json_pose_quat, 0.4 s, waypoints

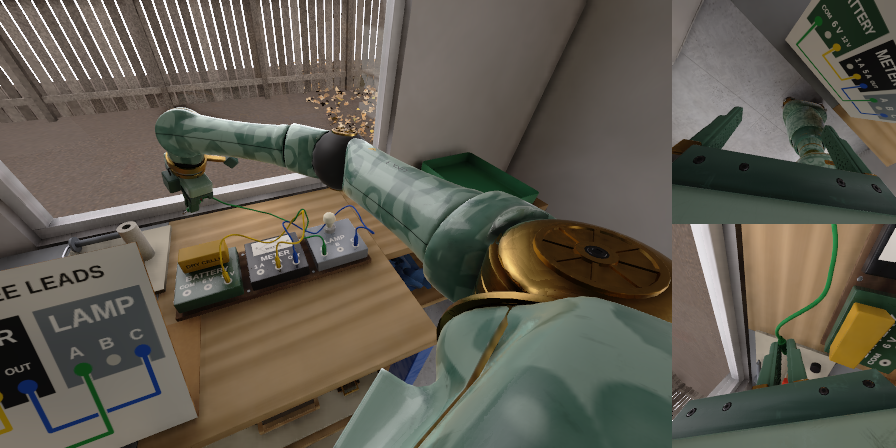R 720 -247 150, 40 5 -91, -91 13 -39, 10. L 490 310 333, -7 0 -100, 0 -100 0, 110. Base. Head -52 41. Camera 144 -66 521, 47 -59 -65, -79 -62 0
{"right": {"position": [0.720, -0.247, 0.150], "rotation": [0.172, -0.650, 0.731, -0.116], "gripper": 0.010}, "left": {"position": [0.490, 0.310, 0.333], "rotation": [0.000, 0.999, 0.001, -0.033], "gripper": 0.110}, "base": [0.000, 0.000, 0.000], "head": [-0.903, 0.713]}

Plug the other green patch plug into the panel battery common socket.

{"right": {"position": [0.699, -0.223, 0.179], "rotation": [0.142, -0.762, 0.577, -0.258], "gripper": 0.000}, "left": {"position": [0.489, 0.310, 0.333]}}
